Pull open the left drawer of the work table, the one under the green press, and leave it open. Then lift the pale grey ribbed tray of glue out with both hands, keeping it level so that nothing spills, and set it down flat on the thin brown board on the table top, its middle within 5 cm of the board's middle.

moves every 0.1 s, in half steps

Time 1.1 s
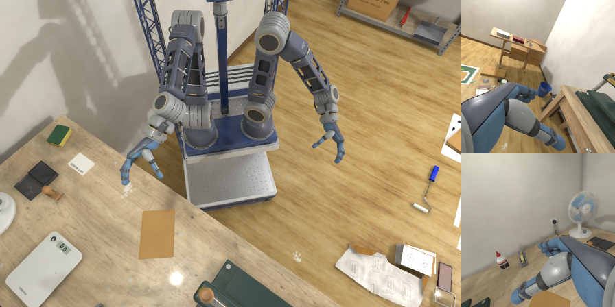C561 R438682338517547413401505484081t513490603i518589604m503590605r489590602e464654465 L586725383447535422415477547081t513510603i518411604m503411605r489410602e533650451

R499498503 L499498503
R499496503 L499496503
R499490503e500492500 L501490502e500492500
R501482502e502480499 L501482502e502480499
R501472502e502470499 L499472503e504470498
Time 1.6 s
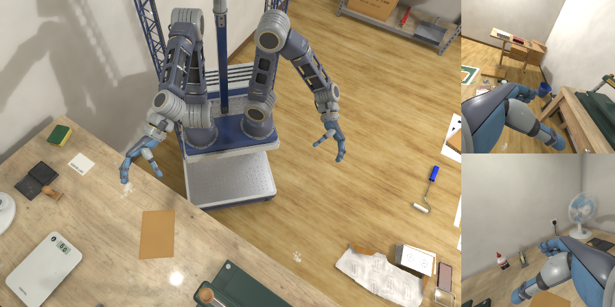C561 R438679338517547413401505483081t513490603i518589604m503590605r489590602e464652465 L587722383447535422415477547081t513510603i518411604m503411605r489410602e533648451

R499464503e500464500 L499464503e502464499
R499456503e498460501 L498456501e498460501
R499450503e498458501 L498450501e495458503
R499446503e496458502 L499446503e493458503
R499452503e498458501 L501452502e496458502
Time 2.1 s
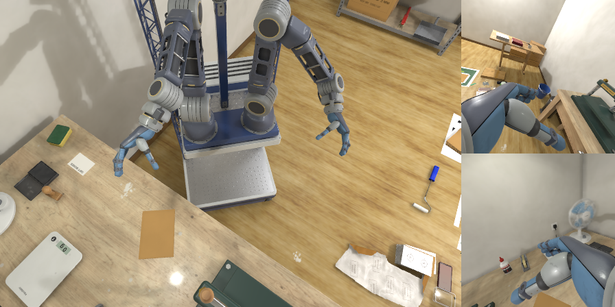C561 R438666338517547413401505483081t513490603i518589604m503590605r489590602e464641465 L586710383447535422415477547081t513510603i518411604m503411605r489410602e531637451

R498454501e500458500 L501454502e498458501
R498456501e500458500 L499456503e500458500
R499456503e500458500 L499456503e500458500
R501458502e500458500 L499458503e502458499
R501456502e500458500 L501458502e502458499
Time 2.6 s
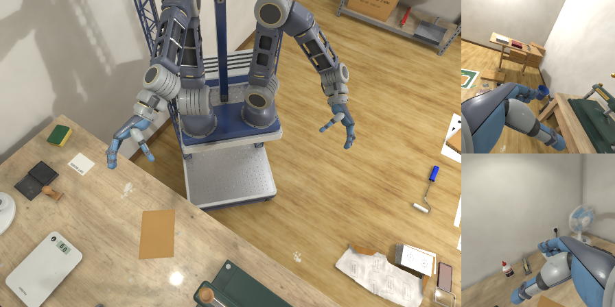C561 R438655338517547413401505484081t513490603i518589604m503590605r489590602e464630465 L586698383447535422415477547081t513510603i518411604m503411605r489410602e531626451

R499458503e500458500 L500458500e502458499
R499458503e500458500 L498456501e500458500
R499458503e502458499 L499458503e502458499
R499456503e500458500 L499456503e500458500
R499458503e500458500 L499458503e502458499
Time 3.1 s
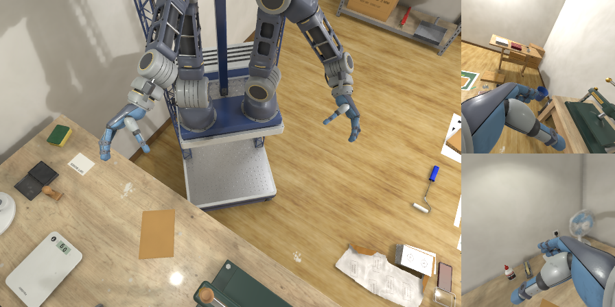C561 R438644338517547413401505484081t513490603i518589604m503590605r489590602e464619465 L586687383447535422415477547081t513510603i518411604m503411605r489410602e531614451

R499456503e500458500 L499456503e500458500
R499456503e500458500 L501456502e500458500
R499458503e500458500 L501458502e502458499
R499458503e500458500 L499460503e502458499
R499458503e502458499 L499458503e500458500
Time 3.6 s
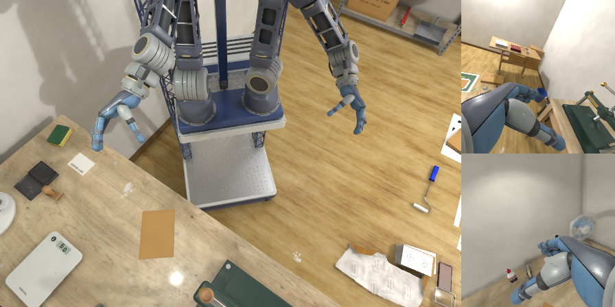C561 R438632338517547413401505484081t513490603i518589604m503590605r489590602e464607465 L586676383447535422415477547081t513510603i518411604m503411605r489410602e531603451

R499456503e500458500 L499454503e498458501
R501454502e500458500 L499454503e498458501
R499456503e500458500 L499456503e500458500
R499458503e500458500 L498458501e502458499
R499456503e500458500 L498458501e502458499
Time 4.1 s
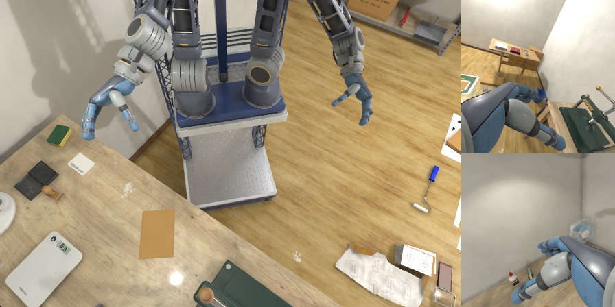C561 R438621338517547413401505484081t513490603i518589604m503590605r489590602e464596465 L586664383447535422415477547081t513510603i518411604m503411605r489410602e531592451

R499456503e500458500 L499458503e502458499
R499462503e502458499 L501462502e505458497
R499470503e505458497 L501470502e512460497
R499480503e504470498 L499480503e508472498
R499490503e500486500 L499488503e502486499
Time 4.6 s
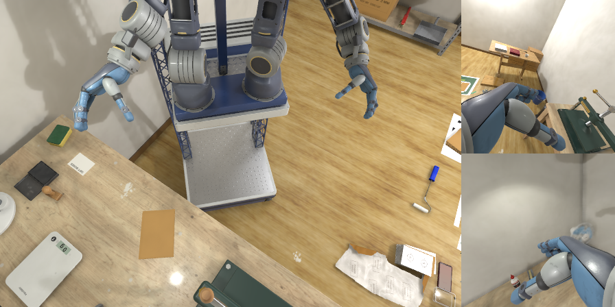C561 R438613338517547413401505484081t513490603i518589604m503590605r489590602e464585465 L586657383447535422415477547081t513510603i518411604m503411605r489410602e533581451

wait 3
L499498503
hold
hold
Le495500489
hold
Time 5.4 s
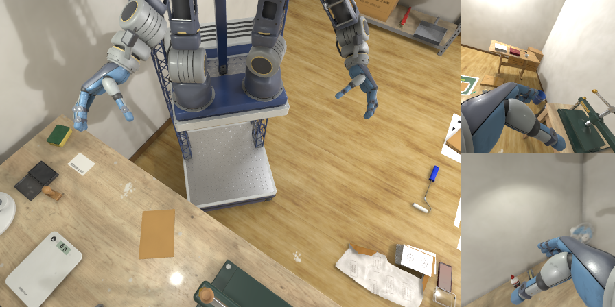C561 R438613338517547413401505484081t513490603i518589604m503590605r489590602e464585465 L586656383447535422415477547081t513510603i518411604m503411605r489410602e533581450

hold
Le498500490
hold
hold
Le498500490
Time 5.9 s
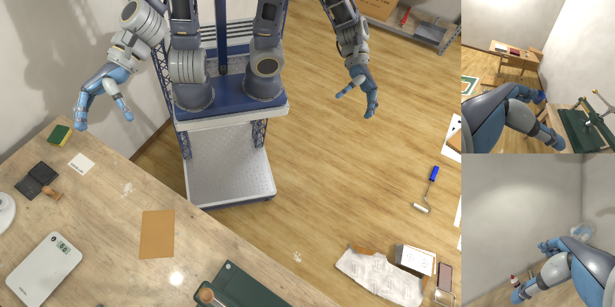C561 R438613338517547413401505484081t513490603i518589604m503590605r489590602e464585465 L586656383447535422415477547081t513510603i518411604m503411605r489410602e532581448

hold
Le497500488
Lt500499500i500501500m500501500r500501500
L500502500502500499500t500489501i500512501m500512500r500512500
L495510494506504499500t500491501i500513501r500512500
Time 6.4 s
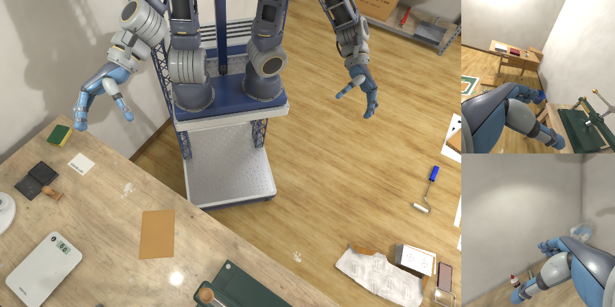C561 R438613338517547413401505484081t513490603i518589604m503590605r489590602e464585465 L586657383447535423415477547080t513507604i518415605m503414605r489414602e532581446

L492522484512508501500t500493500i500506500m500510500r500510500
L489536472519512502500t500495500i500503500
L485550463525514501500t500493501i500503500m500501500
L481560456528516502500t500484500i500510500m500504499r500501500
L479566452529518501500t500494500i500502500m500502500e578510510
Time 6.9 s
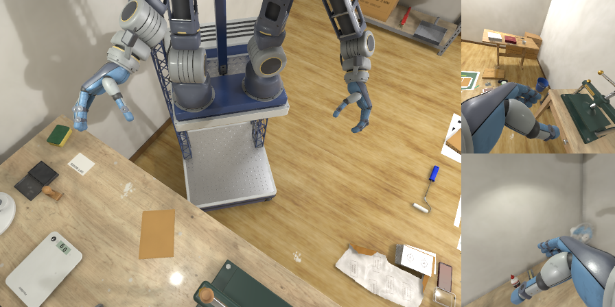C561 R438613338517547413401505483081t513490603i518589604m503590605r489590602e464585465 L583668375439547437421466551055t513493605i518427605m503424605r490424602e542582447

L478572449531518501500t500504499i500497500m500500501
L475576448529516500500t500508500i500495500m500499501
L470580446526516499500m500499500
L469582448523516498500
L469582448521514497500
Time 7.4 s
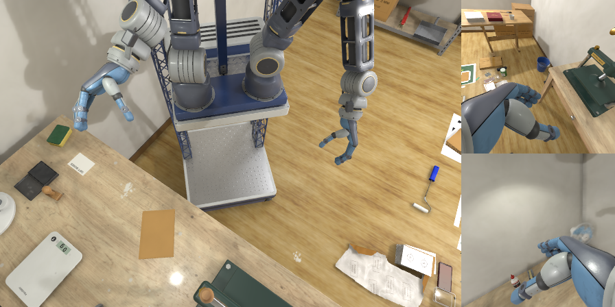C561 R438613338517547413401505483081t513490603i518589604m503590605r489590602e464585465 L575690361430561462430453553060t513497605i518425605m503424606r490424602e568589442

L466584452516512497500
L465586455513512496500
L464586457508510494500
R499498503 L461584459504508494500
L461586461497506495500e611620474
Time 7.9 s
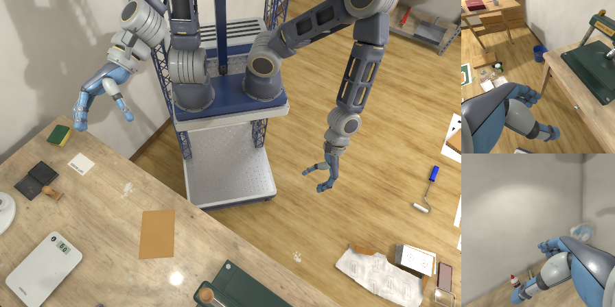C561 R438613338517547413401505483081t513490603i518589604m503590605r489590602e464585465 L565714348430567476433450555060t513497605i518424605m503424605r490424602e590607426

L460586462495506494500e605640474
L459584464490504494500e588652471
L456586468488502493500e573656472
L454586469485500492500e552662469
L454588469483500493500
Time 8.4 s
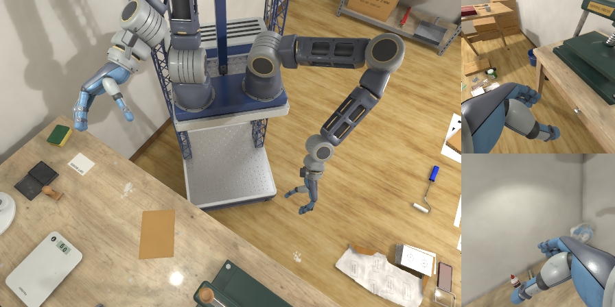C561 R438613338517547413401505483081t513490603i518589604m503590605r489590602e464585465 L554738338433569472432459561060t513497605i518424605m503424605r490424602e611648417

L453588471481500493500
L452588474479498492500
L453588476476496491500e487664486
L449590476474496492500e474660492
L449590478474496492500e459636484
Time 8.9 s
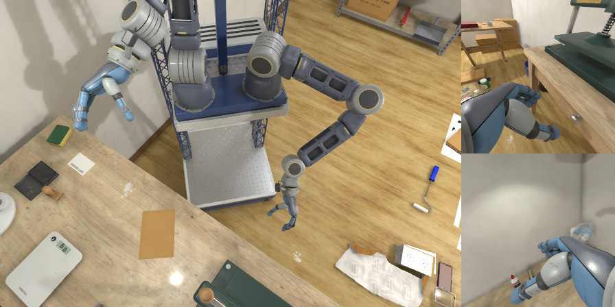C561 R438613338517547413401505484081t513490603i518589604m503590605r489590602e464585465 L541763330438566457429477567060t513497605i518424605m503424605r490424602e610690412

L449590478473496491500e448604465
L449588478473496491500e437580448
L449586476474494492500e428564437
L455574475480496494500e426546433
L463560473487498495500e429526434
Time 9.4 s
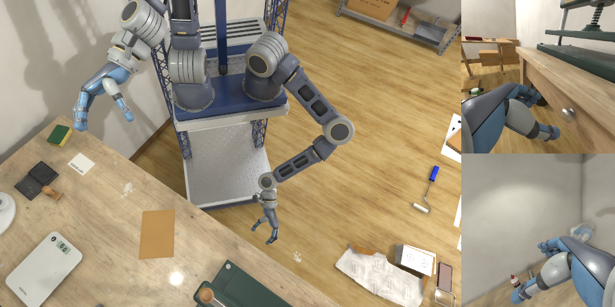C561 R438613338517547413401505483081t513490603i518589604m503590605r489590602e464585465 L528786323445559441425497567060t513497605i518424605m503424605r490424602e593711398

L475544474494498496500e445512449
L484526481e461504465
L493514490500500500500e480500481
hold
hold
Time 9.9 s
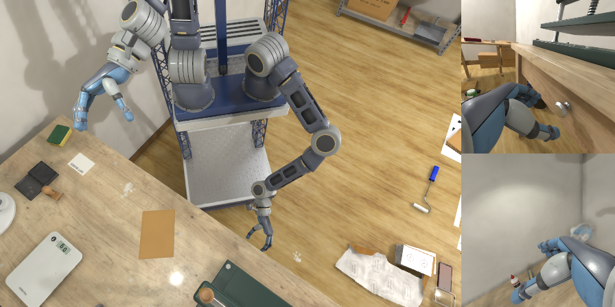C561 R438613338517547413401505484081t513490603i518589604m503590605r489590602e464585465 L524794318446557439425500566060t513497605i518424605m503424605r490424602e584713390

L498498501
L498498501
hold
L498496501
hold
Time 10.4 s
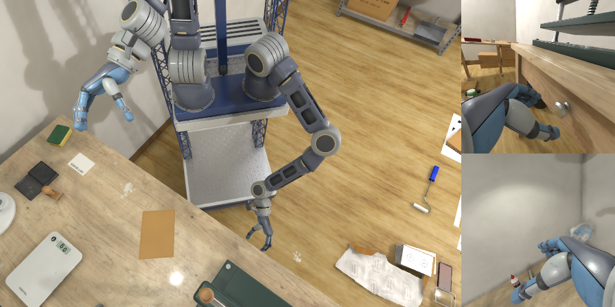C561 R438613338517547413401505484081t513490603i518589604m503590605r489590602e464585465 L524793318446557439425500566060t513497605i518424605m503424605r490424602e583713390

L499496503
hold
hold
L495502494t500496500i500504500m500505500r500505500e489500490
L487506486e476496478
R499498503 L481508478i500505500m500505500r500505500e464494466
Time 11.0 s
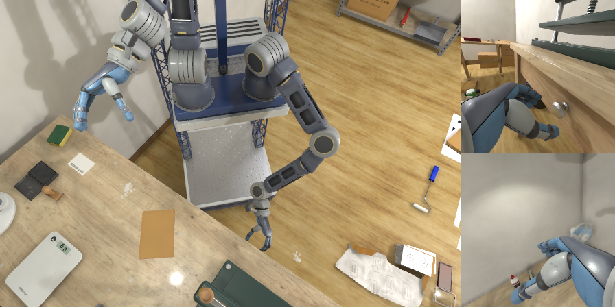C561 R438613338517547413401505484081t513490603i518589604m503590605r489590602e464585465 L523794316446557439425500566054t513494605i518427605m503428605r490427602e581712388

L478510473t500496500i500505500m500505500r500505500e457492461
L479510475i500505500m500505500r500505500e455490462
L481506478t500496500i500505500m500505500r500505500e457488465
L486504485t500496500i500505500m500505500r500505500e466490474
L491504491t500496500i500505500m500505500r500505500e474494482
